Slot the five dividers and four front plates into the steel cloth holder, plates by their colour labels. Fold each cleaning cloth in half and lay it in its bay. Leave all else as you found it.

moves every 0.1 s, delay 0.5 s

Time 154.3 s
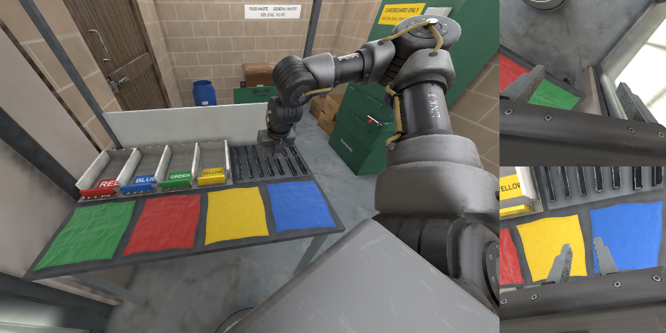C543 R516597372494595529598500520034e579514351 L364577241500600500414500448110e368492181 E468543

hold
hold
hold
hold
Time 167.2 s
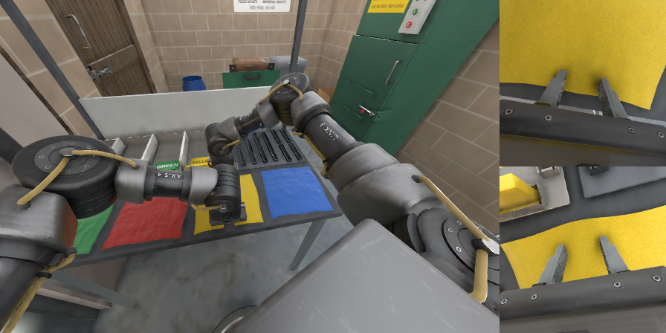C543 R470639379494594534598500518050e525540361 L478639331494594534598500518049e431544297 E468543

R500501500500500500497
hold
hold
hold
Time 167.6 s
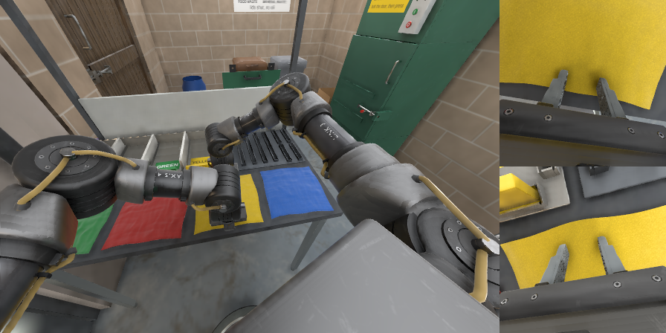C543 R470639379494594534598500518042e525540361 L478639331494594534598500518041e431544297 E468543

hold
hold
R500501500499500500503
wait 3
R500501500500500500497
hold
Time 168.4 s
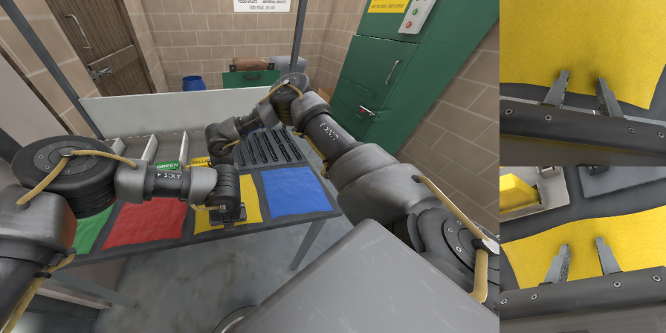C543 R470639379494594534598500518039e525540361 L478639331494594534598500518041e431544297 E468543

hold
hold
hold
hold
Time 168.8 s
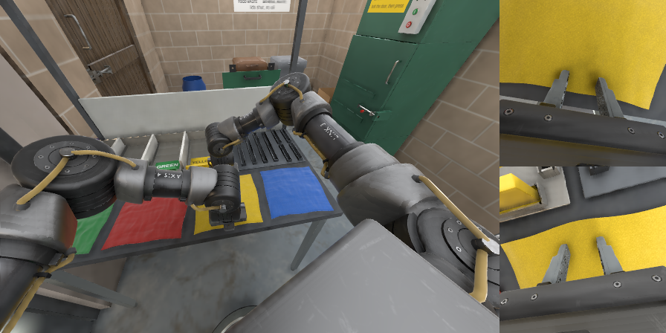C543 R470639379494594534598500518042e525540361 L478639331494594534598500518041e431544297 E468543

R499501500500500500503
hold
R500501500
R500501500500500500497
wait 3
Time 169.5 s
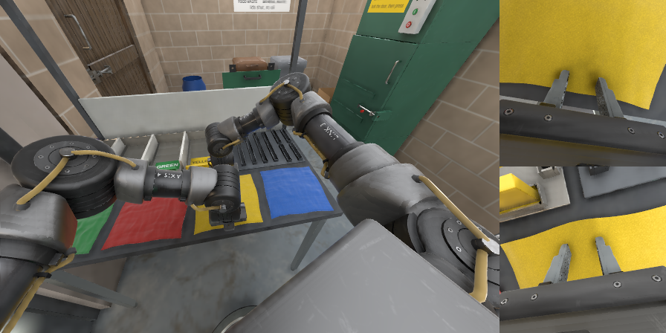C543 R470639379494594534598500518042e525540361 L478639331494594534598500518041e431544297 E468543

hold
hold
hold
R500501500500500500503
hold
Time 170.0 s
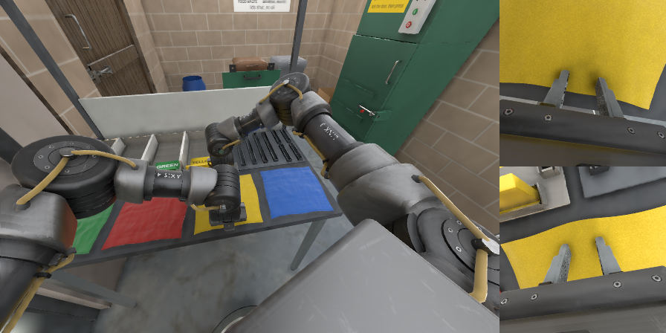C543 R470639379494594534598500518039e525540361 L478639331494594534598500518041e431544297 E468543

hold
R500501500500500500497
hold
hold
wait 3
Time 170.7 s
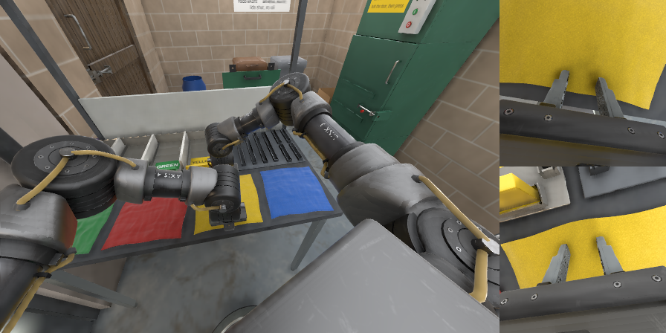C543 R470639379494594534598500518042e525540361 L478639331494594534598500518041e431544297 E468543

R500501500500500500503
hold
hold
hold
R500501500499500500497
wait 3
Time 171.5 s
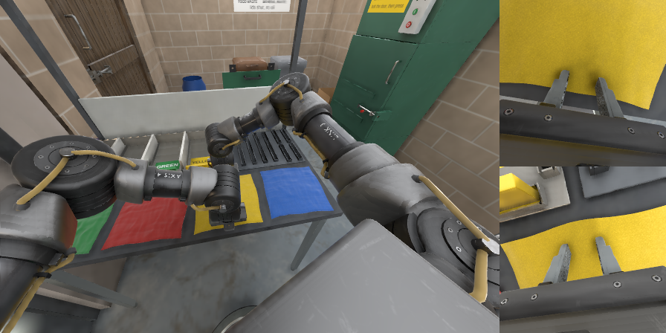C543 R470639379494594534598500518042e525540361 L478639331494594534598500518041e431544297 E468543

hold
hold
R499501500500500500503
hold
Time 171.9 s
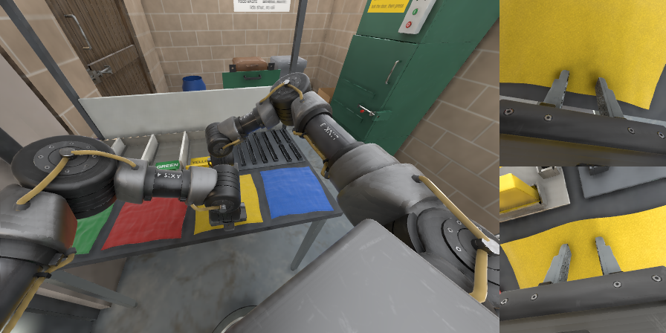C543 R470639379494594533598500518039e525540361 L478639331494594534598500518041e431544297 E468543

hold
R500501500500501500495 L500501500500500500495
hold
R500501500500500500500
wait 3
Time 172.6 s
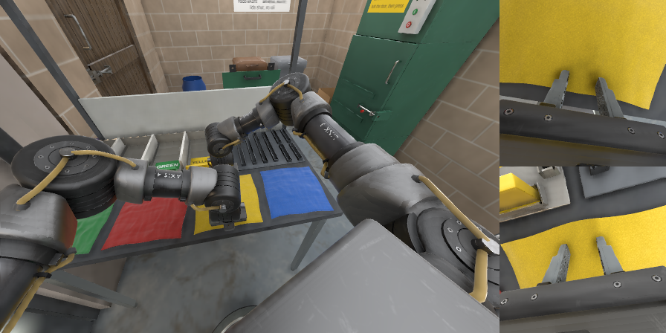C543 R470639379494594534598500518042e525540361 L478639331494594534598500518041e431544297 E468543

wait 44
R500501500500500500495 L500501500499500500495
hold
hold
hold
R500501500500500500495 L500501500500500500496
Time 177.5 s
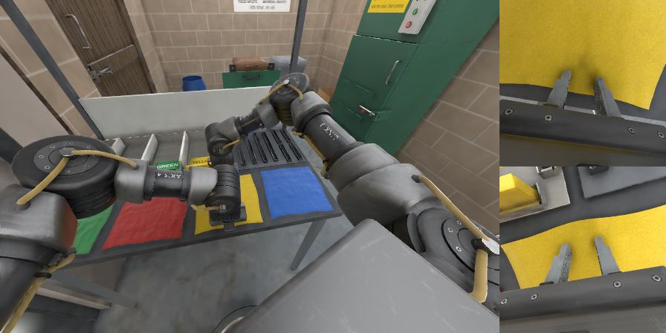C543 R470639379494594534598500517037e525540361 L478639331494594535598500518037e431544297 E468543

hold
L499501500500500500497
hold
hold
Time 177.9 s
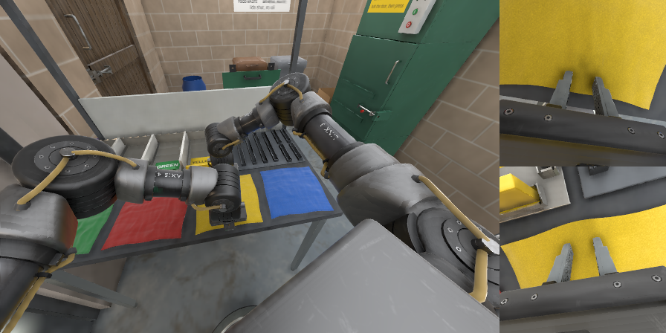C543 R470639379494594534598500517032e525540361 L478639331494594534598500518032e431544297 E468543

R499501500500500500495 L500501500500500500497
hold
R500501500500500500496 L500501500500500500496
hold
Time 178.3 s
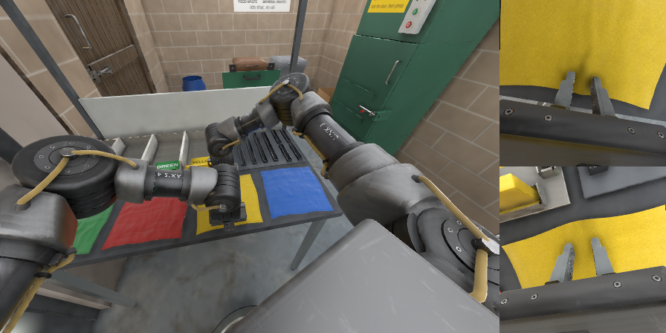C543 R470639379494594534598500517027e525540361 L478639331494594534598500518025e431544297 E468543

R500501500500500500495 L500501500500500500495
hold
hold
hold
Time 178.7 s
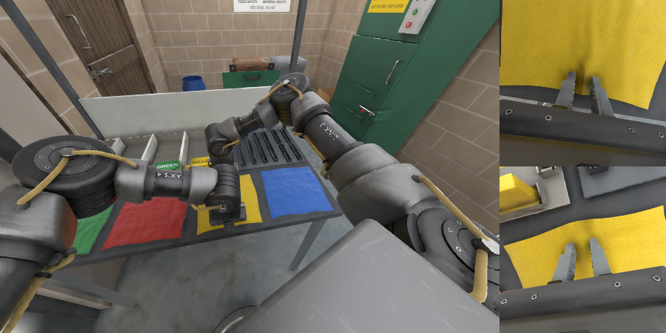C543 R470639379494594534598500517019e525540361 L478639331494594534598500518019e431544297 E468543

R500501500500500500493 L500501500500500500493
R500501500500500500493 L500501500500500500493
R500501501500500500495 L500501500500500500495
hold
hold
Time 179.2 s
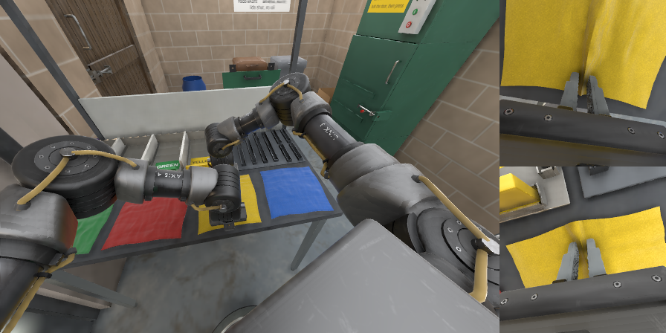C543 R470639379494594534598500517014e525540361 L478639331494594534598500518014e431544297 E468543

hold
hold
hold
R500498500 L499499500
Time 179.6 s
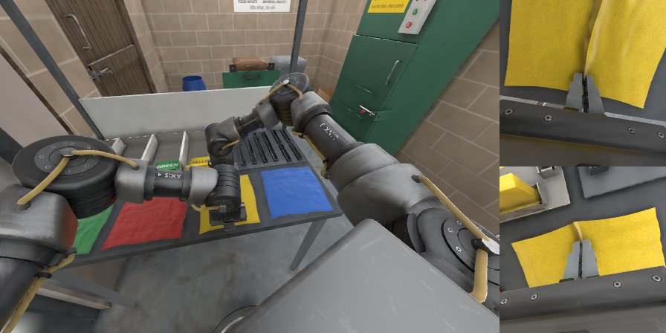C543 R470639379494594534598500517002e525540361 L478639331494594534598500518002e431544297 E468543

R500495500 L499496500
R500491501 L500491500
R500487500 L500486500
R500484499 L500484500
R500483500 L500483500
R500484500 L500484499
R500486500 L500486499
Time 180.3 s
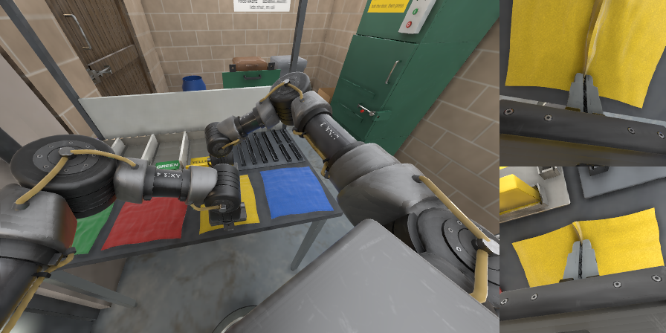C543 R470638378494594534598500517002e525539360 L478638331494594534598500518002e431543296 E468543

R500489500 L500489500
R500492500 L500493500
L500496500
hold
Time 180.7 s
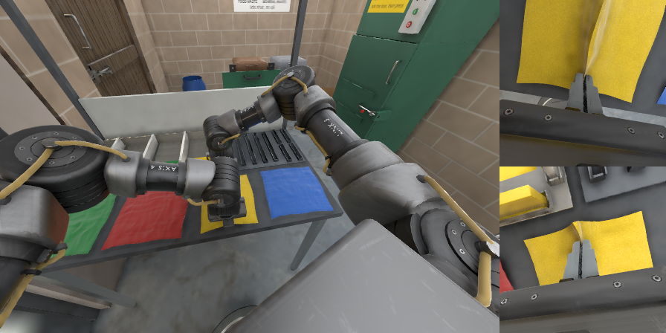C543 R470631379494594534598500517002e526534360 L478631331494594534598500518002e430538296 E468543

hold
hold
R500496500 L500497500
R500492500e500492498 L501492500
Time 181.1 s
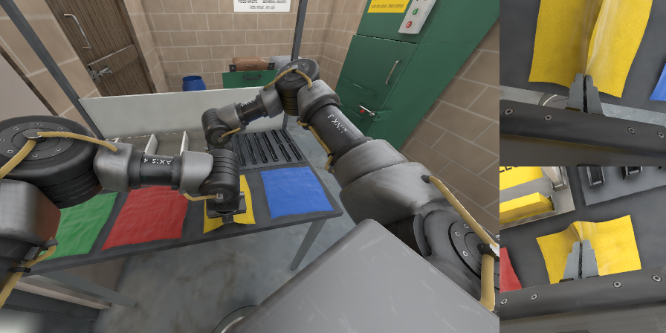C543 R470627379494594534598500517002e527532360 L478627331494594534598500518002e430536295 E468543

R500486500e501488497 L500487499
R500482499e502487497 L500483499
R500479499e504486497 L500479500
R500478500 L500478500
R500478500 L500477500
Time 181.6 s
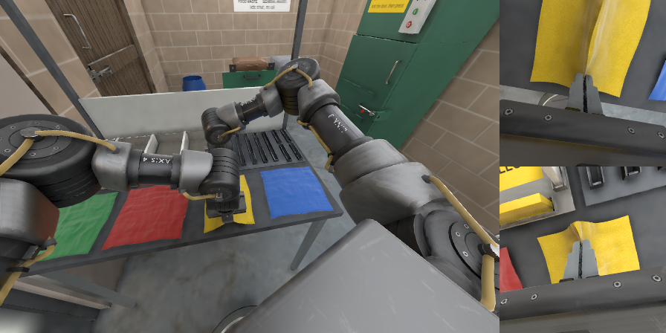C543 R470626379494594534598500517002e527531359 L478626331494594534598500518002e430534295 E468543

R500478500 L500478500e501475493
R499478500 L500478500e503470491
R500477500 L500477499e503475492
R500477500 L500478499
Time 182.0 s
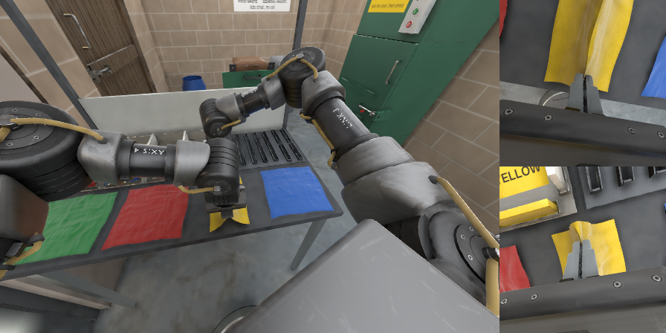C543 R470618378494594534598500517002e529525358 L478618331494594534598500518002e429528294 E468543

R500478500 L500478500
R499478500 L500478500
R500478500 L500478500e502480491
R500477500e502480491 L500477500e504474488
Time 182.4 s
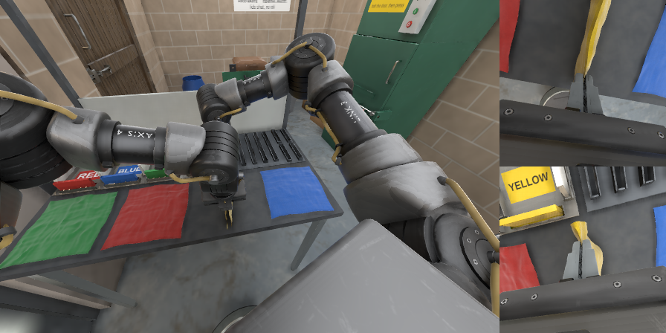C543 R470609379494594534598500517002e530519356 L478609331494594534598500518002e430518290 E468543

R500477500e501476488 L500477499e503477488
R500479499e501480490 L500479499
R500481499 L499481500
R500486500 L499486500
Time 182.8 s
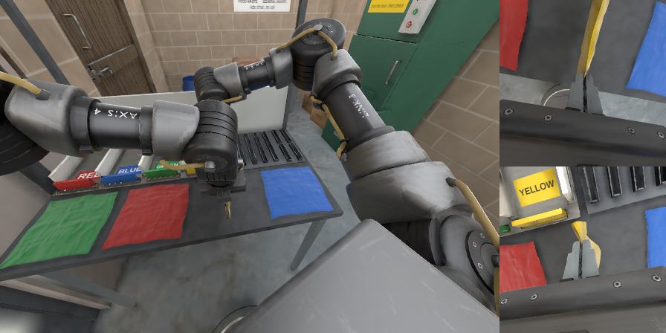C543 R470599379494594534598500517002e532513354 L479599331494594534598500518002e430511287 E468543

R500491501 L500490500
R500495501
L500498500
hold
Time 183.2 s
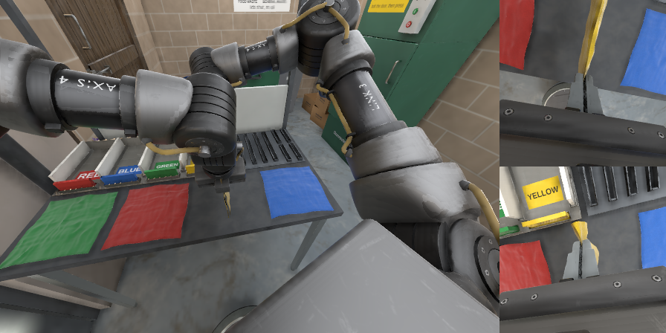C543 R470590379494594534598500517002e532505351 L478590331494594534598500518002e430504284 E468543

R500500500
hold
hold
hold
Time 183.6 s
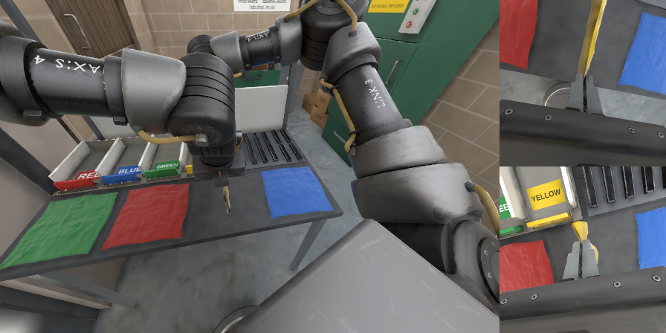C543 R470587379494594534598500517002e532504350 L478586331494594534598500518002e430502283 E468543

hold
B502500499
B510500497
B522500494
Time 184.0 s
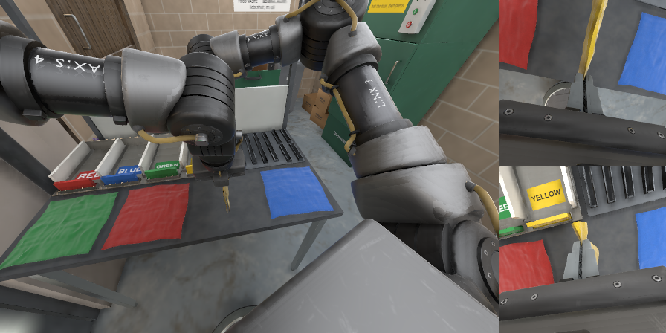C543 R470587379494594534598500517002e532504350 L478586331494594534598500518002e430502282 E468543

B535500490
B546499486
B555499484
B561499483
B564499483
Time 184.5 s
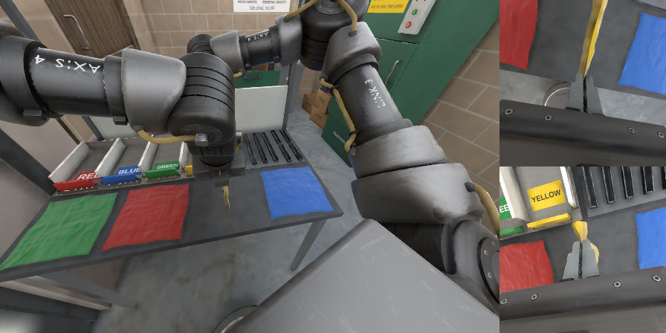C542 R470586379494594535598500517002e531504352 L478586331494594535598500518002e429502285 E468543

B563499482
B561499483
B555499484
B547499487
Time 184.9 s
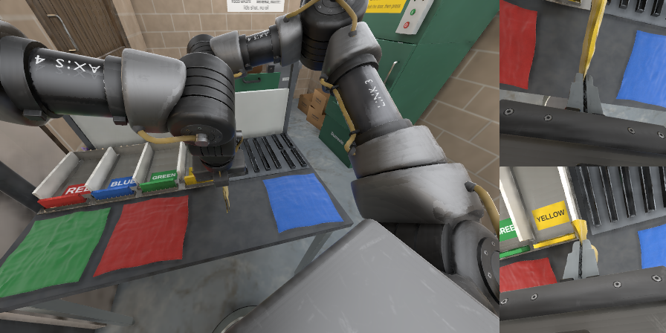C543 R470586379494594534598500517002e531504353 L478586331494594534598500518002e429502286 E468543

B536500490
B523500494
B510500497
hold
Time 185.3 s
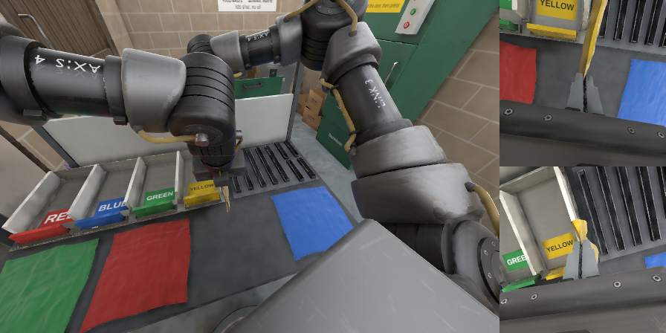C543 R470587379494594534598500517002e532504352 L478587331494594534598500518002e430502285 E468543

hold
hold
hold
hold
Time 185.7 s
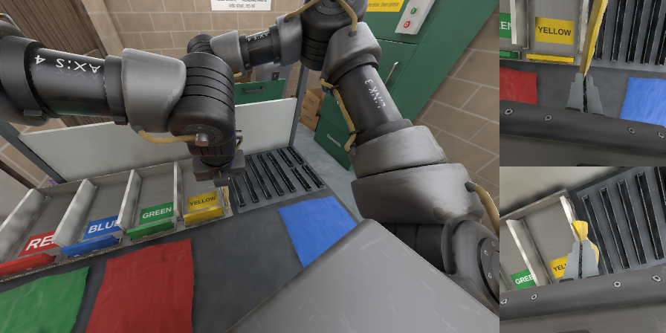C543 R470587378494594534598500517002e533504349 L479587331494594534598500518002e431502281 E468543

hold
hold
hold
hold
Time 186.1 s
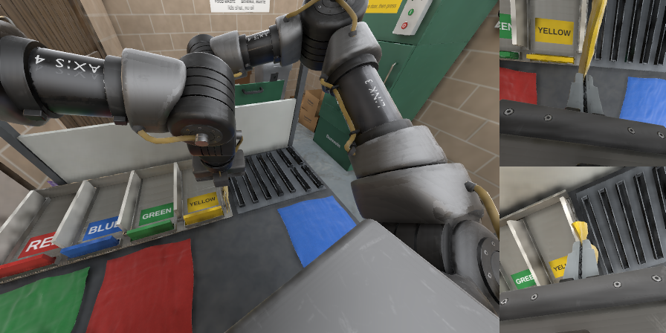C543 R470586379494594534598500517002e532504350 L478586331494594535598500518002e430502283 E468543

hold
R497500502 L498500502
R495500504500499500500 L497500504500499500500
R492500506500498500500 L495500507500498500500
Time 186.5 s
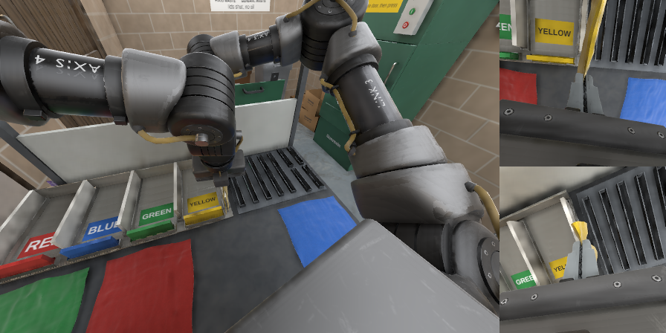C543 R470587379494594534598500517002e532504350 L478586331494594534598500518002e430502283 E468543

R489500509500498500500 L493501510500498500500
R485500512500497500500 L491501513500497500500
R483501514501496500500 L489501515500496500500
R482501515501496500500 L488500516500496500500
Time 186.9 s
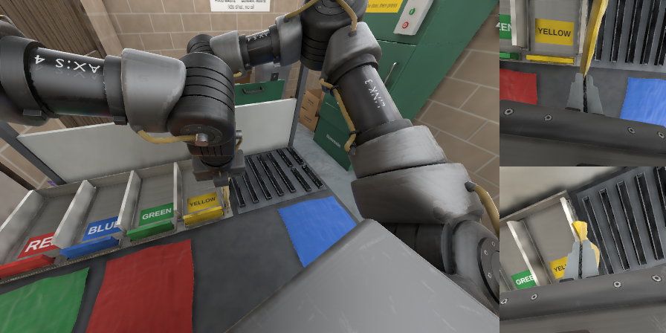C543 R470587379494594534598500518002e531504350 L478586331494594534598500518002e430502283 E468543

R481501515500496500500 L488500517500496500500
R481501516500496500500 L488501518500496500500
R481503515500496500500 L488504517500496500500
R483508513501496501500 L490509515500496500500
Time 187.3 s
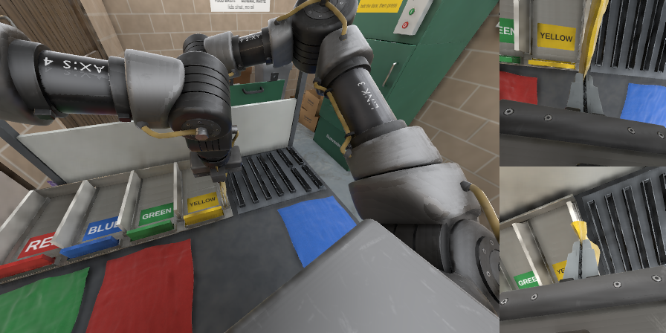C543 R465587383493594533598500522002e527506349 L475587336493594534598500522002e430504283 E468543

R486513511501497501500 L492514513500497500500
R492519507 L495518508
R496521504 L497521504
R499522502500500500500 L499521501
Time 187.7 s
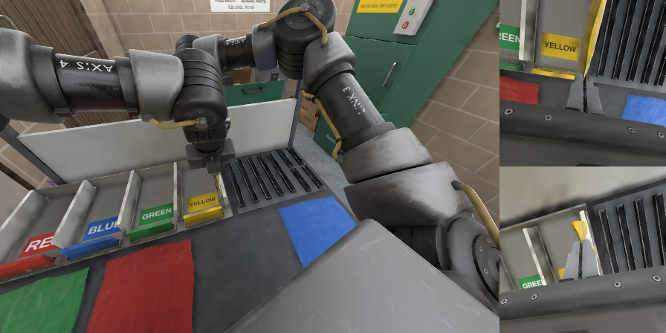C543 R457587390491594533596500527002e519509349 L470587344491594533596500527002e430506285 E468543

R499521500 L500521500
R500518499 L500518499
R500514499 L500514499
R500510500 L500510499
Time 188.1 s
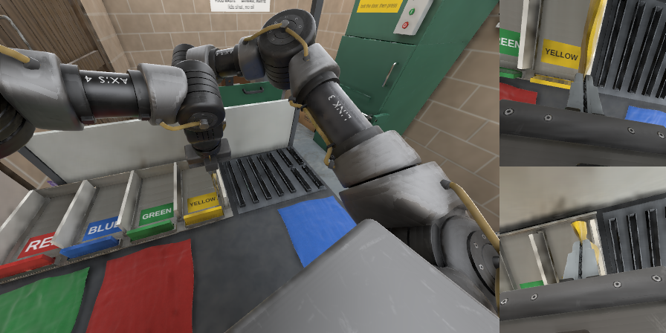C543 R452594394489594533595500531002e515515350 L467594348490594532595500530002e430512288 E468543

R500507500 L500508500
hold
hold
hold
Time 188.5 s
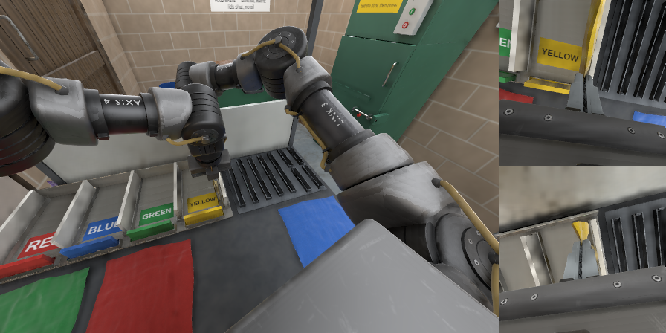C543 R451602394489594533595500531002e514520352 L466602348490594533595500530002e429517290 E468543

hold
R500500500
hold
hold
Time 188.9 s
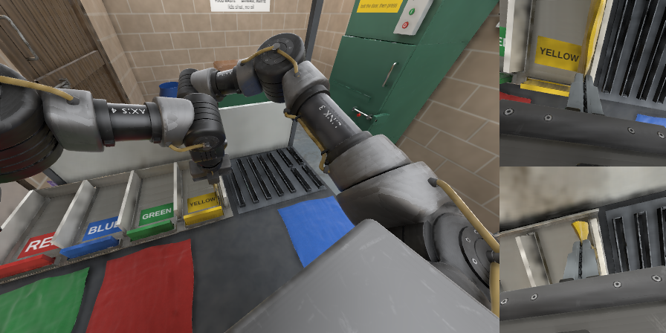C543 R451605394489594533595500531002e514521352 L466605349490594532595500530002e429518290 E468543

hold
hold
R499502499 L499502499
R499504499 L498504499
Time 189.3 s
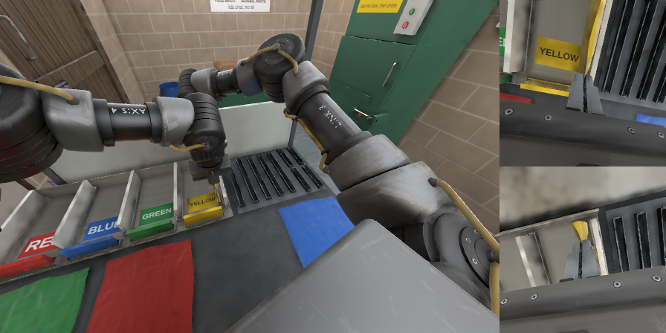C543 R451605394489594533595500531002e514521352 L466605349490594533595500530002e429518290 E468543

R498507499 L497508499500499500500
R496510499e494504499 L496510499
R495512499 L495511499
R493511498 L493511498
R492510497 L492510497
R491509497 L491509496
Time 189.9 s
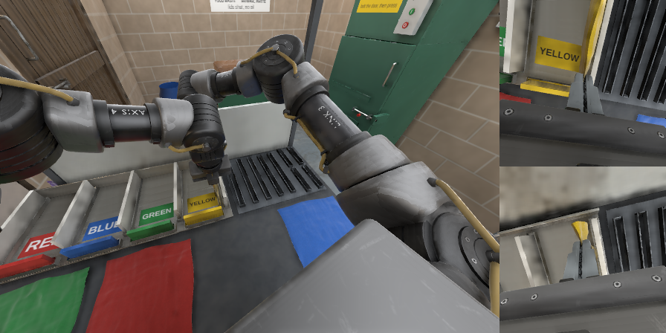C543 R451606394489594533595500531002e513522352 L466606348490594533595500531002e428519291 E468543

R490509497 L490509496
R490509496 L490509497e493501499
R490508496 L490508497e493501499
R490508496500499500500 L490508496
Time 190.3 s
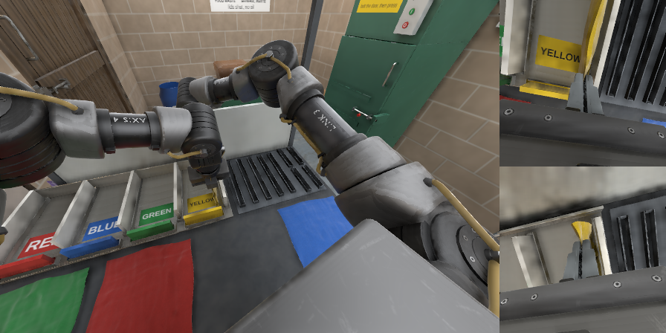C543 R449611394489594533595500531002e510525352 L463611348489594532595500531002e426522291 E468543

R490508496 L490508496
R490509497 L490509496
R490509497 L490509497
R490509497 L490509497
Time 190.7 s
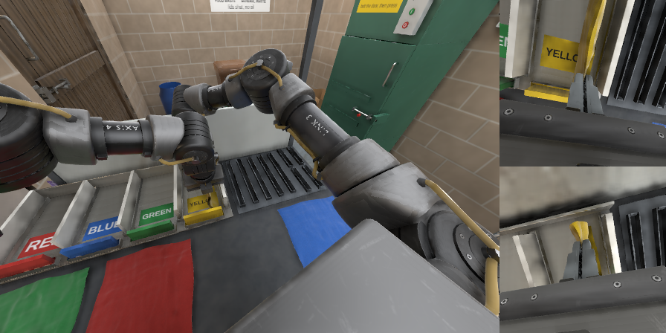C543 R445615392489594533595500531002e506528350 L459615347489594532595500531002e422523291 E468543

R490509496 L490509496
R490510496 L491510496
R491509497 L491509497
R491509497 L491509497
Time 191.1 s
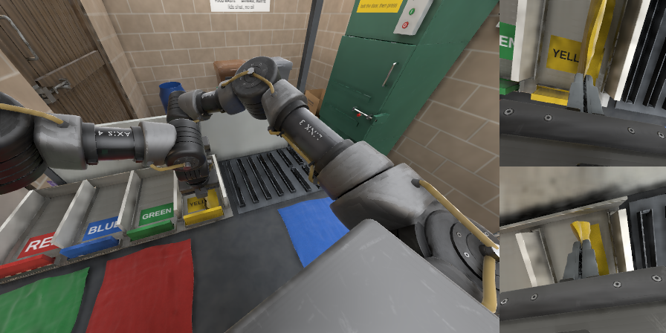C543 R440619391489594533595500531002e501532349 L455618345490594532595500531002e418525291 E468543

R491510496 L490509496
R491510496 L490510496
R491509497 L491510497
R491510497 L491510497
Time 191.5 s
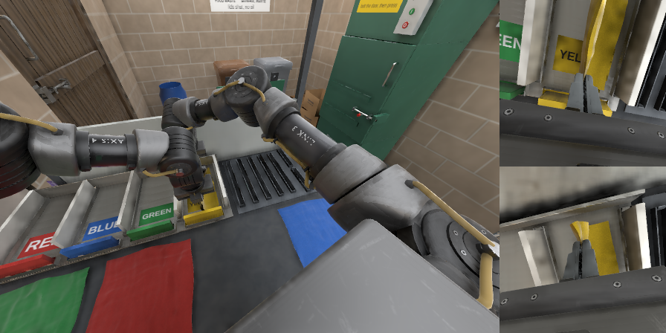C543 R436623390489594533595500531002e497535347 L451623344489594533595500531002e414528291 E468543

R491510497 L491509497
R491509497500500500500 L492510497
R491509497 L492510497
R491509497 L492510497
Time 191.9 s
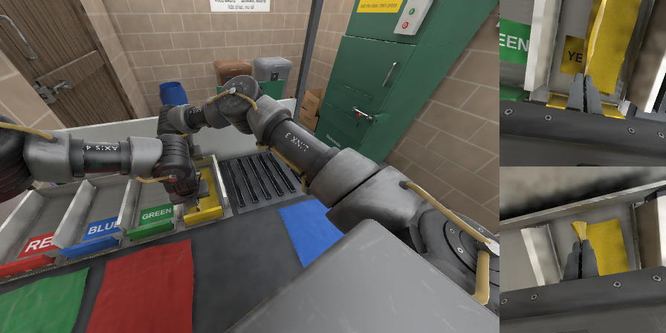C543 R432627388489594533595500531002e493539345 L447627342490594532595500531002e411530290 E468543

R492510497 L491509497
R493509497 L492509497
R495506498 L494507498
R496505498 L497504499
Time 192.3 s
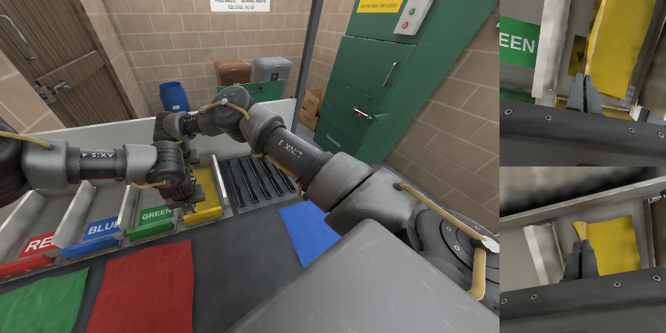C543 R428631387489594532595500531002e488544342 L443631341489594532595500531002e407533290 E468543

L499502499
hold
L500500500
hold
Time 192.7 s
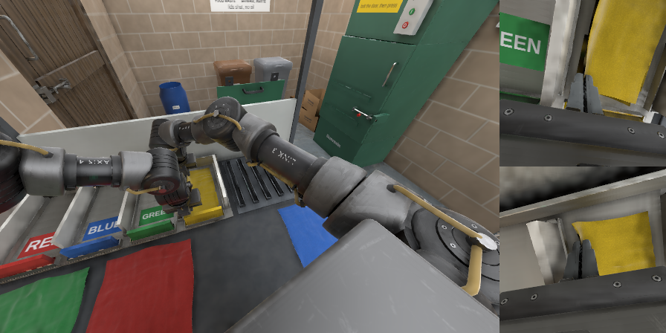C543 R425635386489594533595500531002e485548339 L440635340490594532595500531002e405536289 E468543

R500500500500500500511 L500500500501500501511
L500500500
L500500500500500500500
hold
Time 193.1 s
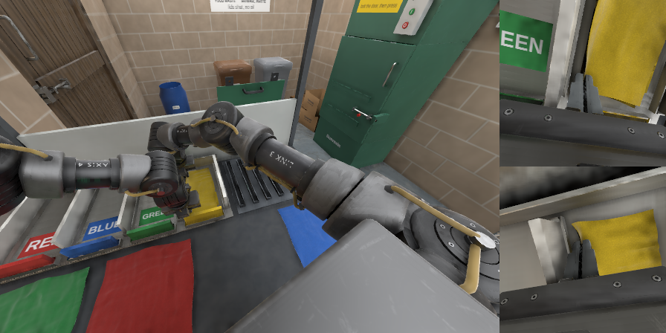C543 R424636386489594533595500531002e484549339 L439636340490594533595500531002e404536289 E468543

hold
hold
hold
hold
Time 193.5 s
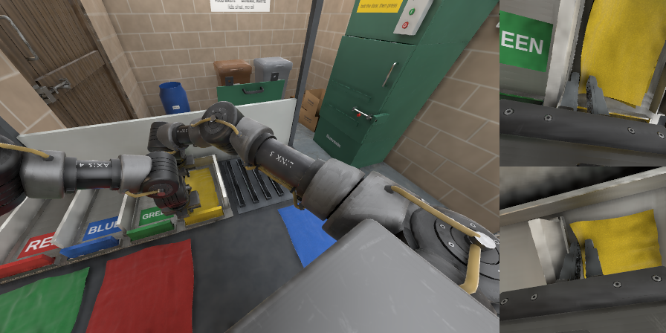C543 R424636386489594533595500531013e484549339 L439636340489594533595500531013e404536289 E468543

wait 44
R501496500 L500496500
R501492500 L500492500
R501488501 L501488500
R501484500 L502485500
R502479501 L503480500e503482497
R504476501 L504476501
R507474502 L507474502
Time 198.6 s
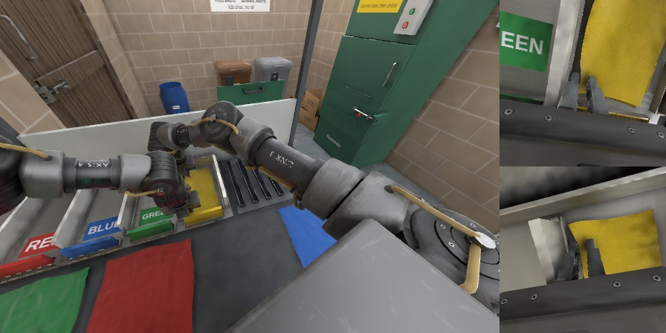C543 R425635386489594533595500531013e485547339 L439635340489594533595500531013e404535289 E468543

R508474502 L508474502
R509474502 L509474501
R510475500 L510475500
R512476497 L512476498
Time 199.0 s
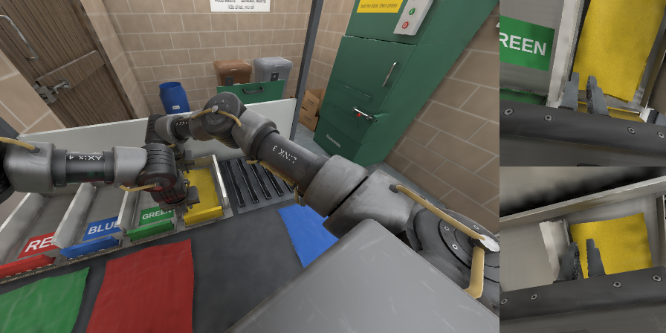C543 R425628386489594533595500531013e487541340 L440628340489594533595500531013e405528288 E468543

R514477495 L514477495
R515478494 L515479493
R514479493 L514480493
R512482493 L512482494
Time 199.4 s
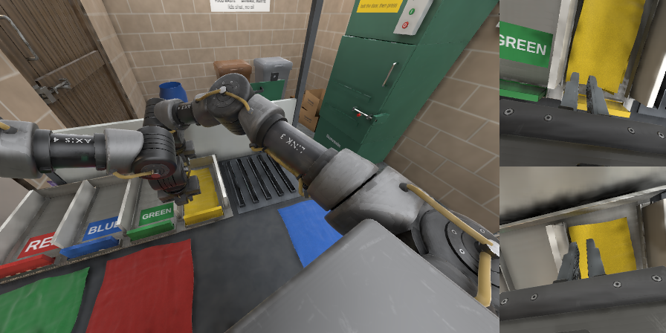C543 R429617387489594533595500531013e492533342 L443616341489594533595500531013e408521287 E468543

R510486495 L510485495
R507490496 L507490496
R504493497 L505493497
hold
